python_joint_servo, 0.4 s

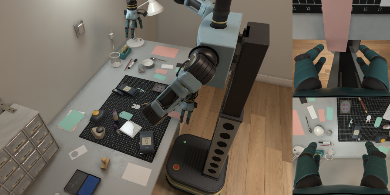R joints 106 33 -93 77 -78 98 134, 543 -172 1149, 0 0 -100, 0 100 0, 112, tips 19 -66 131, 19 66 131, -19 66 131, -19 -66 131. L joints 38 24 -115 120 -155 83 22, 125 41 762, 0 0 -100, 0 -100 0, 83, tips 18 50 131, 19 -49 131, -19 -49 131, -19 50 131. Torso joints 769. Camera -6 890 1740, 30 -65 -70, -92 -38 -4
right.servo_j([1.843, 0.576, -1.625, 1.342, -1.369, 1.715, 2.346])
right.gripper.move(0.112)
right.move_thumb(0.019, -0.066, 0.131)
right.move_index(0.019, 0.066, 0.131)
right.move_middle(-0.019, 0.066, 0.131)
right.move_ring(-0.019, -0.066, 0.131)
left.servo_j([0.662, 0.415, -1.999, 2.087, -2.701, 1.456, 0.377])
left.gripper.move(0.083)
left.move_thumb(0.018, 0.050, 0.131)
left.move_index(0.019, -0.049, 0.131)
left.move_middle(-0.019, -0.049, 0.131)
left.move_ring(-0.019, 0.050, 0.131)
torso.move(0.769)

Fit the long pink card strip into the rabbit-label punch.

left.servo_j([0.726, 0.567, -1.853, 2.249, -2.591, 1.531, 0.490])
left.move_middle(-0.019, -0.050, 0.131)
left.move_ring(-0.019, 0.049, 0.131)
